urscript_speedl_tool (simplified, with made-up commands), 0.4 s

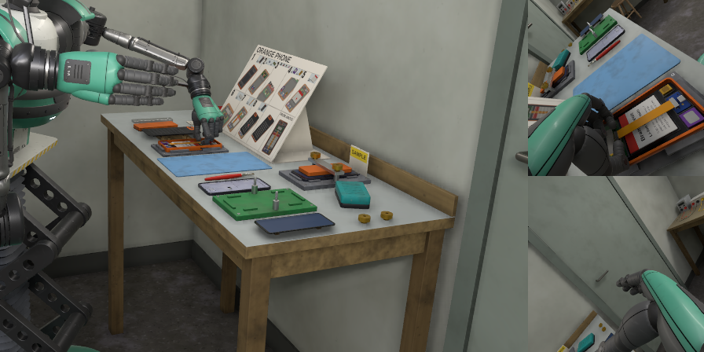R -180 187 1078, 60 20 78, 80 -9 -59, 96, tips 15 -12 123, 21 106 124, 4 106 125, -13 107 122, -28 104 102. L -143 520 1867, -1 100 0, -48 0 88, 10, tips 17 -29 107, 18 -63 108, 7 -43 71, -10 -41 63, -21 -40 57. Camera 1354, 2 31 95, 100 -7 0

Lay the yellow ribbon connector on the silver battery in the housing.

right: speedl(in_tool([0.000, 0.000, 0.000, 0.00, 0.00, 0.00]), a=5)
right: rq_move(0)
right: set_thumb([0.000, 0.000, 0.000])
right: set_index([0.000, 0.000, 0.000])
right: set_middle([0.000, 0.000, 0.000])
right: set_ring([0.000, 0.000, 0.000])
right: set_little([0.000, 0.000, 0.000])
left: speedl(in_tool([0.000, 0.000, -0.023, 0.00, 0.00, 0.00]), a=5)
left: rq_move(226)
left: set_thumb([0.000, 0.000, 0.000])
left: set_index([0.000, 0.000, 0.000])
left: set_middle([0.000, 0.000, 0.004])
left: set_ring([0.000, 0.000, 0.004])
left: set_little([-0.001, 0.003, 0.003])
